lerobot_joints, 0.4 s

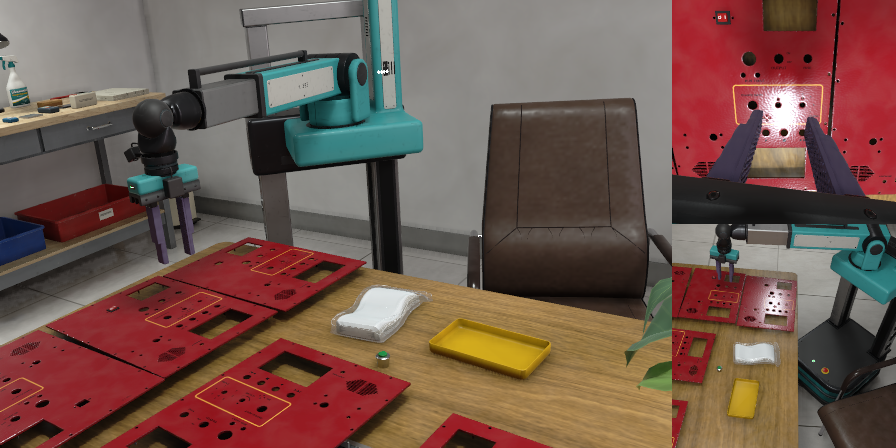R joints 39 91 161 0 -91 -72, 579 -427 143, 0 1 -100, -55 84 0, 48. Torso joints 626. Camera 1887 -301 612, -94 14 -32, 18 98 -8
{"j1.pos": 39.1, "j2.pos": 91.3, "j3.pos": 160.7, "j4.pos": 0.4, "j5.pos": -91.4, "j6.pos": -72.2, "grip.pos": 38, "t1.pos": 626.4}

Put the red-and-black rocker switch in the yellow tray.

{"j1.pos": 46.1, "j2.pos": 89.3, "j3.pos": 207.5, "j4.pos": -0.2, "j5.pos": -89.0, "j6.pos": -83.5, "grip.pos": 34, "t1.pos": 626.4}
